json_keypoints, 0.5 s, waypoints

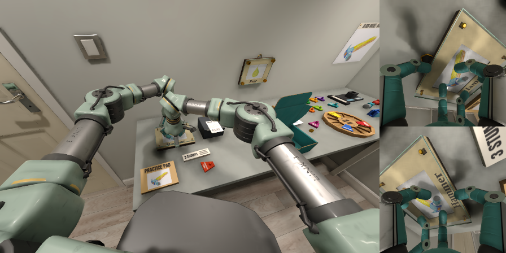R 530 167 34, 13 6 -99, -81 59 -7, 48, tips 0 -32 132, 28 16 133, -28 16 132. L 617 207 32, -13 -6 -99, -10 -99 7, 48, tips 0 32 133, 28 -16 133, -28 -16 133. Base. Camera 110 16 525, 73 13 -67, 17 -98 0
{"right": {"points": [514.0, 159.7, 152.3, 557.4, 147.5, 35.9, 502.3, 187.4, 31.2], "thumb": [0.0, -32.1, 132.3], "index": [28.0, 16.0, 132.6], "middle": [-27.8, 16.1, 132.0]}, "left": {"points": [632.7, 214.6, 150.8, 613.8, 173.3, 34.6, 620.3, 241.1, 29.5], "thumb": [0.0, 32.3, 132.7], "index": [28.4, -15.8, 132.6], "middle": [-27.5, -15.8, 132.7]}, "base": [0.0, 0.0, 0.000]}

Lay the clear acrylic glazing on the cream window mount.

{"right": {"points": [517.1, 160.1, 145.0, 555.8, 152.5, 28.6, 512.7, 183.8, 24.4], "thumb": [0.0, -32.0, 132.3], "index": [14.0, 7.7, 125.3], "middle": [-28.0, 16.3, 132.1]}, "left": {"points": [630.4, 211.7, 142.1, 611.0, 177.1, 25.7, 616.1, 230.3, 21.4], "thumb": [0.0, 32.2, 132.7], "index": [13.2, -8.1, 124.6], "middle": [-27.6, -15.8, 132.6]}}
